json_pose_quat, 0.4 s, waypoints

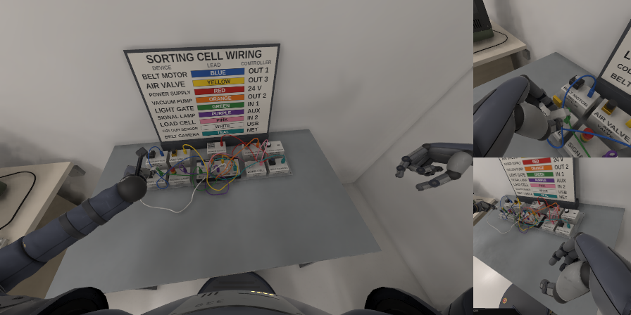R 342 -414 1155, -41 64 -65, 91 35 -22, 16, tips 15 25 124, 15 68 125, 7 44 74, -10 40 66, -21 39 59. L 516 347 937, 59 -19 -78, -30 -95 1, 5, tips 16 -32 125, 15 -60 126, 7 -44 64, -10 -43 57, -22 -42 51. Base. Head 0 50. Camera 127 1 1496, 64 0 -77, 0 -100 0
{"right": {"position": [0.342, -0.414, 1.155], "rotation": [0.391, -0.550, -0.724, -0.143], "gripper": 0.016, "thumb": [0.015, 0.025, 0.124], "index": [0.015, 0.068, 0.125], "middle": [0.007, 0.044, 0.074], "ring": [-0.010, 0.040, 0.066], "little": [-0.021, 0.039, 0.059]}, "left": {"position": [0.516, 0.347, 0.937], "rotation": [0.053, 0.933, -0.144, 0.327], "gripper": 0.005, "thumb": [0.016, -0.032, 0.125], "index": [0.015, -0.060, 0.126], "middle": [0.007, -0.044, 0.064], "ring": [-0.010, -0.043, 0.057], "little": [-0.022, -0.042, 0.051]}, "base": [0.000, 0.000, 0.000], "head": [0.000, 0.881]}

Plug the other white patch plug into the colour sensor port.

{"right": {"rotation": [0.391, -0.550, -0.724, -0.144], "gripper": 0.015, "index": [0.015, 0.069, 0.125], "middle": [0.007, 0.043, 0.074]}, "left": {"position": [0.515, 0.346, 0.937], "rotation": [0.053, 0.933, -0.144, 0.326], "gripper": 0.000, "thumb": [0.017, -0.041, 0.123], "index": [0.016, -0.051, 0.124], "ring": [-0.011, -0.043, 0.057], "little": [-0.021, -0.041, 0.052]}, "base": [0.000, 0.000, -0.163]}
